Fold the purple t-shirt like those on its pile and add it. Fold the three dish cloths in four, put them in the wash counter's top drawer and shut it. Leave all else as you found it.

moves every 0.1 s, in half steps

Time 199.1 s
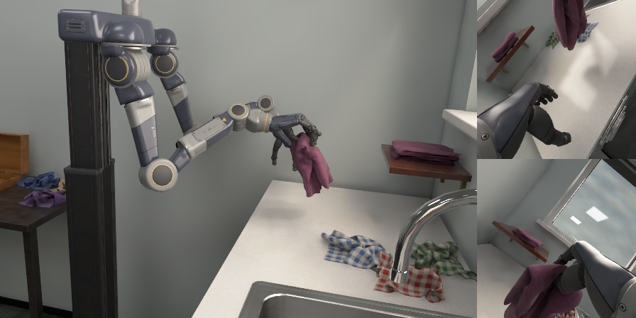C515 R557566568570571495571429495002t509537623i521552626m508556628r487549622l472586610e447587530 L547602630499600500422499563078t515500624i521407626m504407625r487406622l473407608e460584652

hold
hold
hold
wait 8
R501492502500500496500
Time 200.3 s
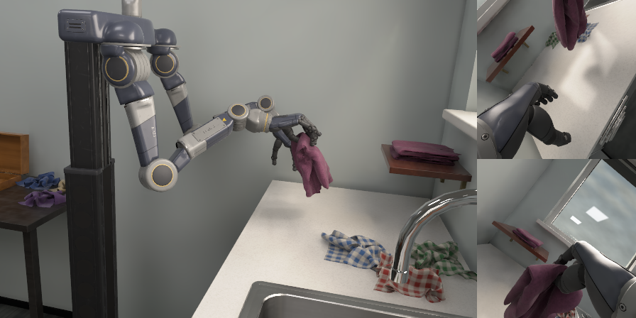C515 R557566568570571495571429495002t509537623i521552626m508556628r487549622l472586610e447587530 L547602630499600500422499563078t515500624i521407626m504407625r487406622l473407608e460584652

R506482504500502491500
R517470507499504485500
R526458512497504479500m497483491
R529452515496504473500
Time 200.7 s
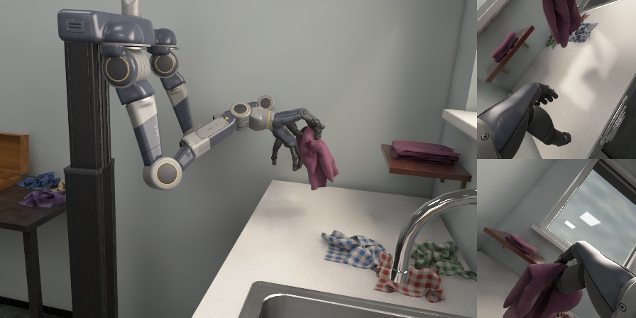C515 R562560570577563492563422494002t509537623i521552626m509556628r487549622l472586610e451585531 L547602630499600500422499563078t515500624i521407626m504407625r487406622l473407608e460584652

R532450515497506470500
R535450516497506470500
R535450516497506470500
R534456515497506470500
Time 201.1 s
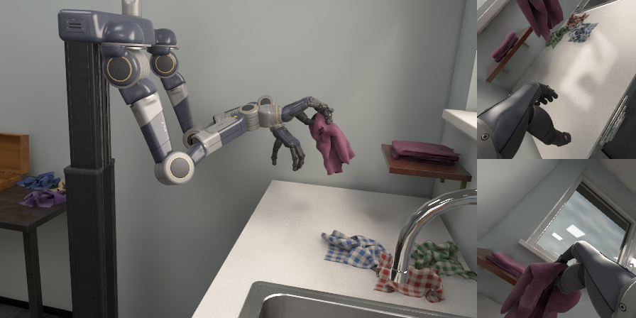C515 R570549573589545487544411494002t509537623i521552626m510556628r487549622l472586610e459582533 L547602630499600500422499563078t515500624i521407626m504407625r487406622l473407608e460584652

R533460513497506470500
R535462512496506469500
R535464512494506470500
R536466514494506470500
